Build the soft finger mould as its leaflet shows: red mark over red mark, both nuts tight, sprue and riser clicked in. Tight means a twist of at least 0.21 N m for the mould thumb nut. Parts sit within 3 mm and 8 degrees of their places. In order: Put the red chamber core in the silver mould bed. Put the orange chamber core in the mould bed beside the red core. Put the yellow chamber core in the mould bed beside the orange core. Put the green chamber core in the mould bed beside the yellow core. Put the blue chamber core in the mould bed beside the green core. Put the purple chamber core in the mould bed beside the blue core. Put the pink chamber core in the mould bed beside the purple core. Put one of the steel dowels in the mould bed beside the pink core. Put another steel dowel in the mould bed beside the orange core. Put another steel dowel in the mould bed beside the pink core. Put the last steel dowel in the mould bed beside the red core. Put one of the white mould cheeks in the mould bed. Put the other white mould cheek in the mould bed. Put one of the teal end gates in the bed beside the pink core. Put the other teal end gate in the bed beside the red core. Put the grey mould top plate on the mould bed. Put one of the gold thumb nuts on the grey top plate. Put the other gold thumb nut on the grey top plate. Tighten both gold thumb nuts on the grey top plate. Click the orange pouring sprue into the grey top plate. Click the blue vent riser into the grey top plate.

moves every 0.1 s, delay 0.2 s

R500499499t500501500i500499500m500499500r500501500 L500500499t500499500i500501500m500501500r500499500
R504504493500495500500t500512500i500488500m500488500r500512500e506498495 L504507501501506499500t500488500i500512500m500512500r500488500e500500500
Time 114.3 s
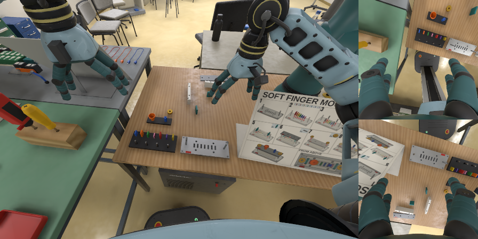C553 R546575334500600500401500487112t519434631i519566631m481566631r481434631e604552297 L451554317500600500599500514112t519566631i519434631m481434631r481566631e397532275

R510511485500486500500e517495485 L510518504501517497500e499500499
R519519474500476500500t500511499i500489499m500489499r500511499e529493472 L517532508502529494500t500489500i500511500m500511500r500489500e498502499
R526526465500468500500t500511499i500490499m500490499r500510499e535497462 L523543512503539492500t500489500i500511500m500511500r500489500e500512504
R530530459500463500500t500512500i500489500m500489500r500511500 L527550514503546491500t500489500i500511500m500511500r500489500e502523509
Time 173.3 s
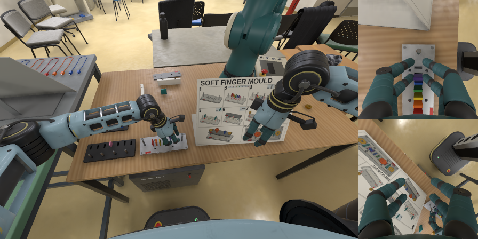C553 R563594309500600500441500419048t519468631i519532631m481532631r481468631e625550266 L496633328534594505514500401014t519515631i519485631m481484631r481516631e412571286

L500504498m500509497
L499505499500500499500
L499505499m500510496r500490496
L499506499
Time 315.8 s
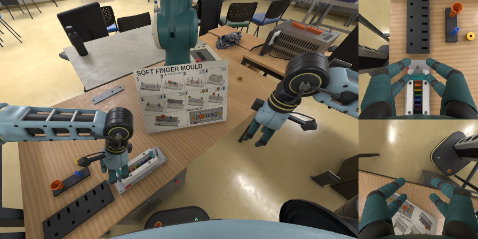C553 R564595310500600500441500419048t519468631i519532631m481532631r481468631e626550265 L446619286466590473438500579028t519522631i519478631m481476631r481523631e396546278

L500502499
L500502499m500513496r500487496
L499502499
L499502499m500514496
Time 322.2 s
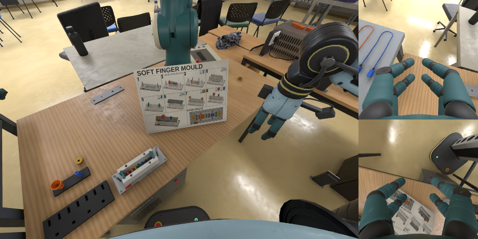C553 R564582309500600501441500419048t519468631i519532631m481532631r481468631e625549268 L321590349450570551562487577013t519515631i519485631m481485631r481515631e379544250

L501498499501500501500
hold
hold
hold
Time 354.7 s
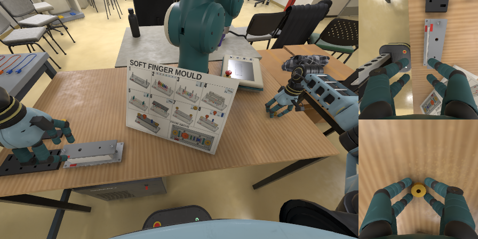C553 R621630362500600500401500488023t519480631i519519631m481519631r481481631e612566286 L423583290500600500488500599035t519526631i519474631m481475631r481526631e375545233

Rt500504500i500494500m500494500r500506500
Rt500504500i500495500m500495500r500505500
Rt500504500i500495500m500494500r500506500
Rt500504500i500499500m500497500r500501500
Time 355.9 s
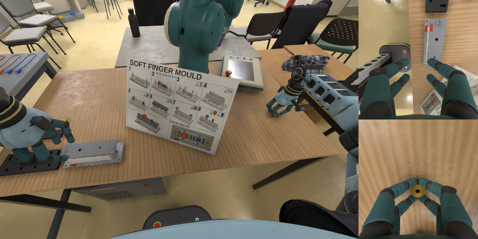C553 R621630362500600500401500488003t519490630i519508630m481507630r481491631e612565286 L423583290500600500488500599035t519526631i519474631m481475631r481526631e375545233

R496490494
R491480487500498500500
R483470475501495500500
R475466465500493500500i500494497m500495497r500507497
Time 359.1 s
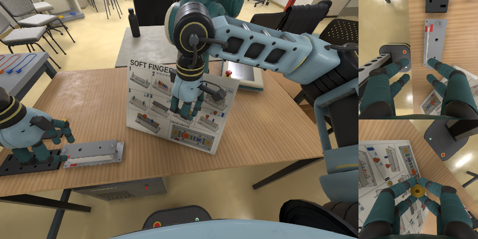C553 R508578318500600500440500420002t519490630i519508630m481507630r481491630e582540309 L423583290500600500488500599035t519526631i519474631m481475631r481526631e375545233

hold
hold
R502500499
hold
R502500499
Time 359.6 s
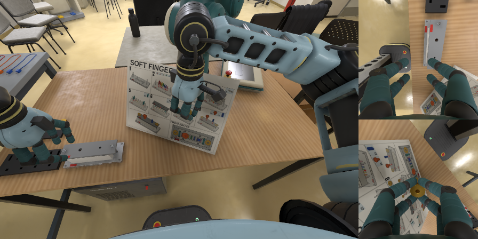C553 R508578318500600500440500420002t519490630i519508630m481507630r481491630e582540308 L423583290499600500488500599035t519526631i519474631m481475631r481526631e375545234

hold
hold
R501499499 B500503500
B500510500
B500520499
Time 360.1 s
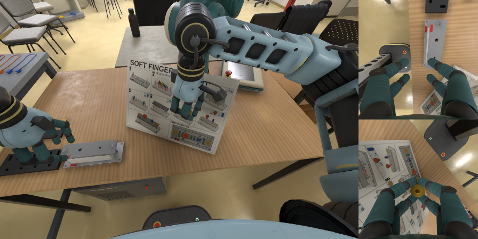C553 R509578318500600500440500420002t519490630i519508630m481507630r481491630e583540308 L423583290499600500488500599035t519526631i519474631m481475631r481526631e375545234

B500531499
B501542499
B501550499
B501555499
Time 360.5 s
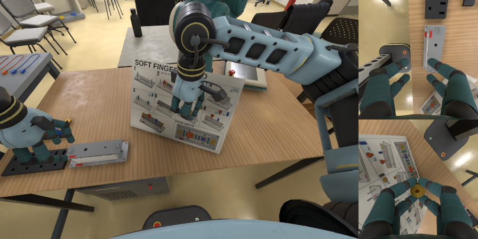C553 R508578318499600500440500420002t519490630i519508630m481507630r481491630e581540308 L423582290499600500488500599035t519526631i519474631m481475631r481526631e374545233

B501559499
B501562499
B500562499
B500559499
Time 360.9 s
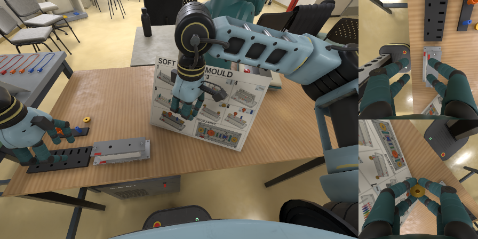C553 R508578318500600500440500420002t519490630i519508630m481507630r481491630e583540308 L423583290499600500488500599035t519526631i519474631m481475631r481526631e375545234

B501555499
B501549499
B501541499
B500532499
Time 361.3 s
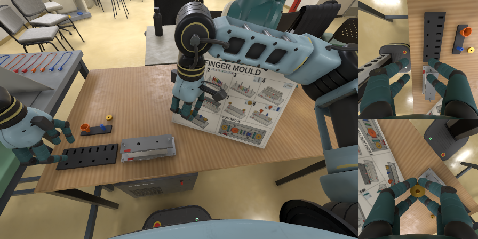C553 R509578318500600500440500420002t519490630i519508630m481507630r481491630e583540309 L424583290500600500488500599035t519526631i519474631m481475631r481526631e376545234

B500522499
B500511499
hold
hold
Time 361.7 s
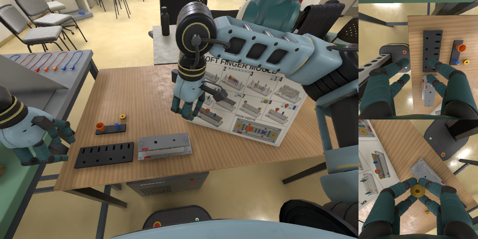C553 R509578318500600500440500420002t519490630i519508630m481507630r481491630e584540308 L424583290500600500488500599035t519526631i519474631m481475631r481526631e376544234

hold
hold
R499508499
R501517499
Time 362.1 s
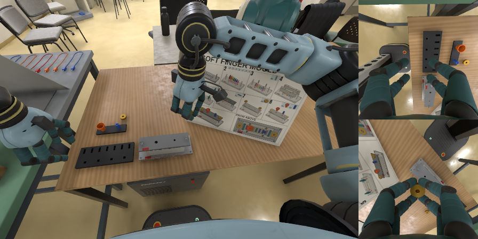C553 R509578318499600500440500420002t519490630i519508630m481507630r481491630e582540308 L423582290499600500488500599035t519526631i519474631m481475631r481526631e375545234

R502524499
R502525499
R501525499
R501524499
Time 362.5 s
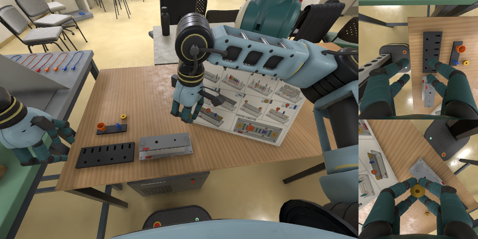C553 R509583318500600500440500420002t519490630i519508630m481507630r481491630e583543308 L423583290500600500488500599035t519526631i519474631m481475631r481526631e375545234

R501525499
R501525499
R502525499
R502525499
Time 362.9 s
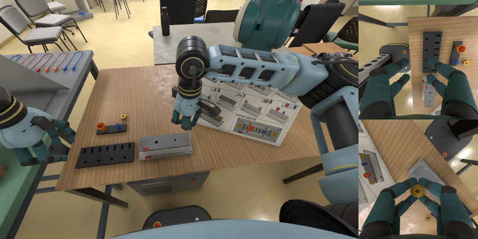C553 R509592318500600500440500420002t519490630i519508630m481507630r481491630e584547308 L423583290499600500488500599035t519526631i519474631m481475631r481526631e375545234

R501525499
R501525499500500500500
R501522499
R501518499
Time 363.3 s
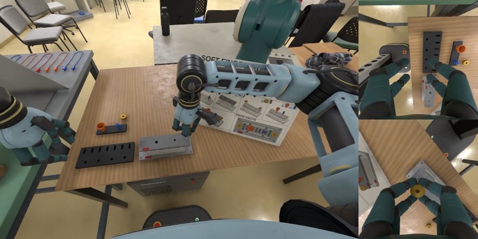C553 R509602318500600500440500420002t519490630i519508630m481507630r481491630e585551308 L423583290499600500488500599035t519526631i519474631m481475631r481526631e375545234

R501511499
hold
hold
hold
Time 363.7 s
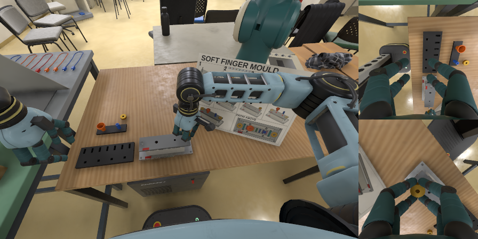C553 R509609318500600500440500420002t519490630i519508630m481507630r481491630e585554308 L423583290499600500488500599035t519526631i519474631m481475631r481526631e375545234

hold
R502501498500501500500
R503502498
R502503498
R502504499
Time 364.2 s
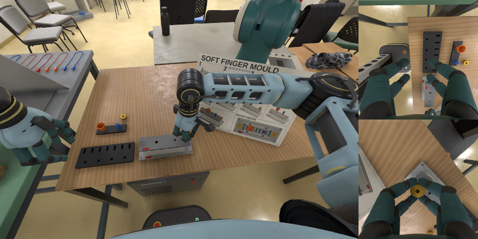C553 R509609318500600500439500421002t519490630i519508630m481507630r481491630e585554308 L423583290499600500488500599035t519526631i519474631m481475631r481526631e375545234

R501504499
R501503499
R501503499
R501503499
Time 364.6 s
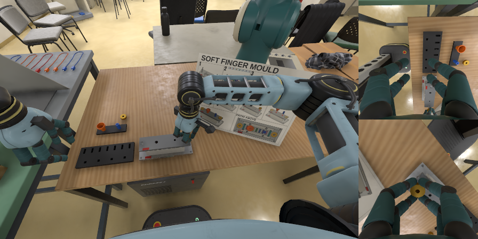C553 R509611318500600500439500421002t519490630i519508630m481507630r481491630e585555308 L423583290499600500488500599035t519526631i519474631m481475631r481526631e375545234

R501504499
R501498499
hold
hold
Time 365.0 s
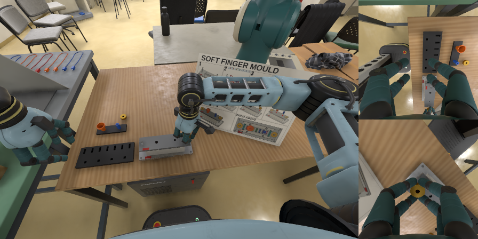C553 R510612318500600500439500421001t519490630i519508630m481507630r481491630e585556308 L423583290499600500488500599035t519526631i519474631m481475631r481526631e375545234

hold
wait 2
R501495499
R501492499
R501493499
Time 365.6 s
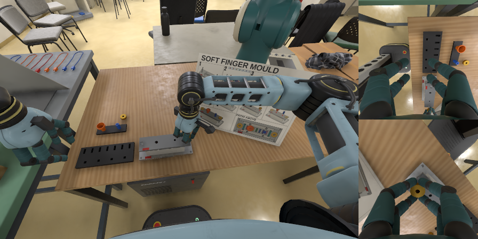C553 R510611318500600500439500421001t519490630i519508630m481507630r481491630e585555308 L423583290499600500488500599035t519526631i519474631m481475631r481526631e375545234

hold
hold
hold
R500500499501500499500
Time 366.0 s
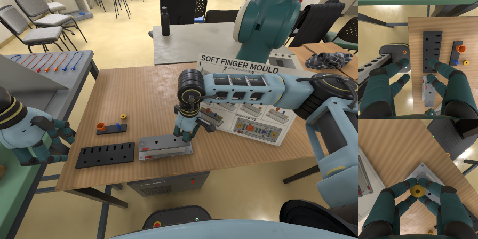C553 R510609318500600500439500421001t519490630i519508630m481507630r481491630e585555308 L423583290499600500488500599035t519526631i519474631m481475631r481526631e375545234

R500502499
R501504499
R501504499501500500500
R501504499
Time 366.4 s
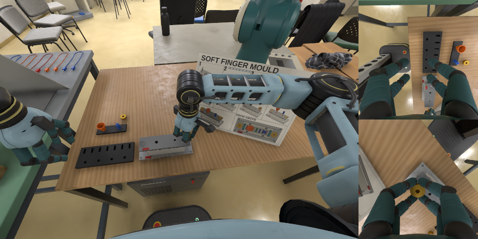C553 R509610318501600501439501421001t519490630i519508630m481507630r481491630e585555308 L423583290499600500488500599035t519526631i519474631m481475631r481526631e375545234

R501503499
R501504499
R501505499
R501505499
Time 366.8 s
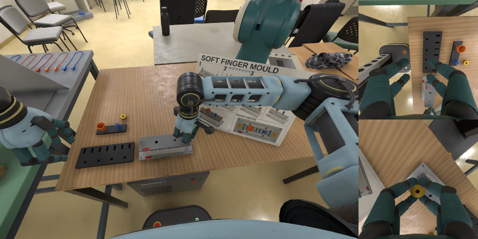C553 R510611318501600502439502421001t519490630i519508630m481507630r481491630e585555308 L423583290499600500488500599035t519526631i519474631m481475631r481526631e375545234

R501505499
hold
R501502499
hold
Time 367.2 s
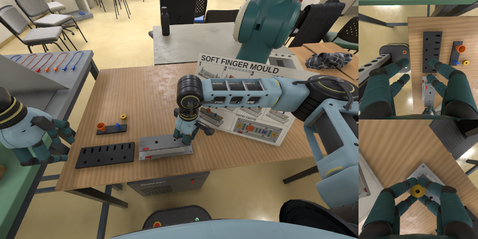C553 R509613318501600501439502421001t519490630i519508630m481507630r481491630e585556308 L423583290499600500488500599035t519526631i519474631m481475631r481526631e375545234

R501499499
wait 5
Rt499502499i500495498m500495498
Rt499498500i500500499m500501500r500501499
Rt499494501i500507501m500507501r500494500
Rt500492501i500510501m500510501r500491500
Rt500493501i500510501m500510501r500491501
Rm500506501
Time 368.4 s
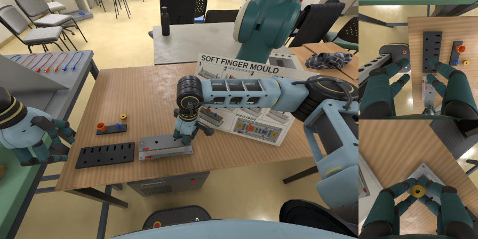C553 R509614318501600501439502421005t519488630i519509630m481509630r481490630e585556308 L423583290499600500488500599035t519526631i519474631m481475631r481526631e375545234

Rt500499500i500502500r500498500
hold
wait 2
R503490498t500492500i500508500m500508500r500492500 L503506514t500495500i500505500m500505500r500495500
R507481498500499500500 L506514530
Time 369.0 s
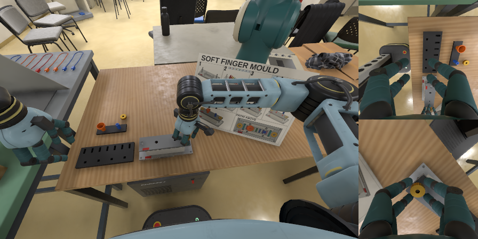C553 R509614318501600501439502421020t519482631i519518631m481518631r481482631e585556308 L423583290499600500488500599035t519526631i519474631m481475631r481526631e375545234

R521475497500495500500 L508522546t500495500i500505500m500505500r500495500
R537475495499491500500 L509525554t500497499i500504499m500504499r500496499
R548474492499488500500i500501500 L510527558501499500500t500494499i500509498m500509498r500491498
R553474490499487500500 L511527558t500498499i500503499m500503499r500497499
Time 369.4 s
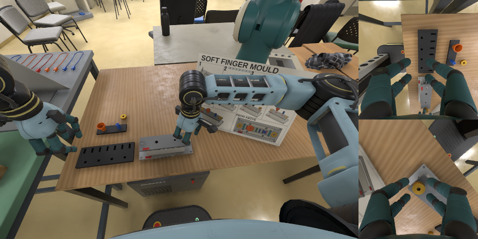C553 R512608317501600502441502420035t519475631i519525631m481525631r481475631e588554307 L425587299500600499488501599026t519521631i519479631m481479631r481521631e377544242

R554473490499487500500 L511528558t500496499i500506498m500506498r500494498e521500546
R554474491499487499500 L510528559t500502501i500497501m500496501r500503501
R554474491499487499500 L510528560
R554474491499487499500 L510528560
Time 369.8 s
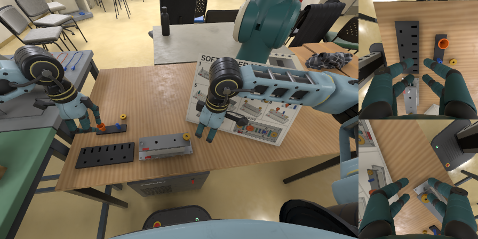C553 R530599314500600501453501412036t519474631i519526631m481526631r481474631e604550297 L428597320500600498488502599017t519517630i519484630m481484630r481516630e383544259

R554474490499487499500 L510527559m500498501
R553474490499487499500 L509527557503499500500
R547477491499488499500 L507526547
R539481493499490499500 L505523534i500499500
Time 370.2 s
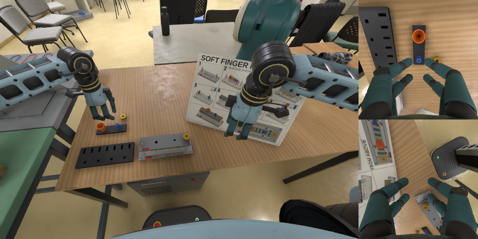C553 R549590312500600501468501405036t519474631i519526631m481526631r481474631e618548281 L431607341500600498488502599021t519519631i519481631m481481631r481519631e394546276

R524488495 L503515518
L501507508502500500500
R502497498
hold
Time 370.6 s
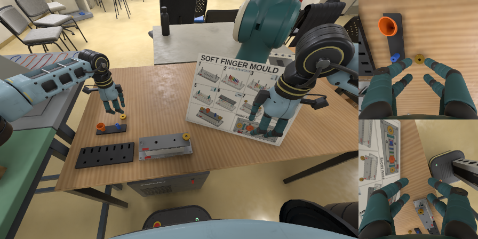C553 R563583309500600501480501402036t519474631i519526631m481526631r481474631e624547268 L433615355500600499487501599022t519519631i519481631m481481631r481519631e405551285

R500499499500500500500 L499499499
R500500499
hold
L500501499
